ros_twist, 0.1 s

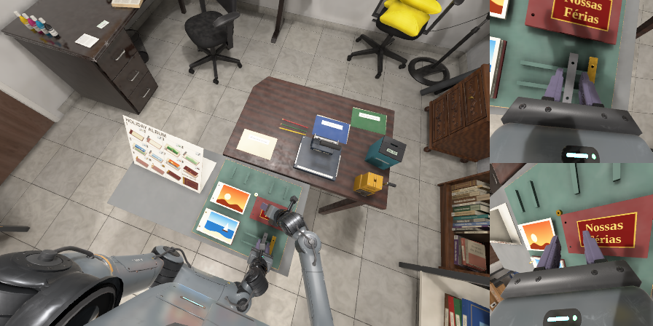R 357 -39 100, 25 42 -87, -2 -90 -43, 44. L 201 -74 43, 57 -1 -82, -1 -100 0, 32. Base. Camera 212 20 978, 34 13 -93, 35 -94 0

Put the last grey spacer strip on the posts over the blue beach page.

right_twist: {linear: {x: 0.000, y: 0.000, z: 0.000}, angular: {x: 0.00, y: 0.00, z: 0.00}}
right_gripper: {position: 0.044}
left_twist: {linear: {x: -0.004, y: -0.008, z: -0.021}, angular: {x: 0.00, y: 0.00, z: 0.00}}
left_gripper: {position: 0.032}
cmd_vel: {linear: {x: 0.000, y: 0.000}, angular: {z: 0.00}}
